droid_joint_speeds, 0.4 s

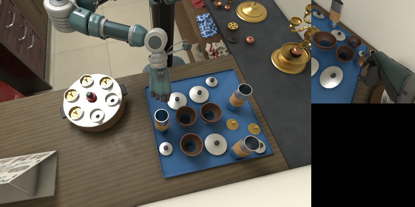R joints 109 67 -113 124 -123 73 -103, 505 -243 152, -2 -2 -100, 97 -25 -1, 13, tips 15 27 124, 15 67 126, 6 43 74, -10 40 66, -21 40 59. Torso joints 651. Base. Camera 825 -373 811, -41 12 -90, 37 93 -5

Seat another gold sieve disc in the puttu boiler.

[-0.22, -0.79, 0.10, -0.60, 0.06, -0.25, -0.01, 0.87, 0.000, 0.000, 0.000, 0.000, 0.000, 0.000, 0.000, 0.000, 0.000, 0.000, 0.000, 0.000, 0.000, 0.000, 0.000, 0.002, 0.000, 0.000, 0.000]
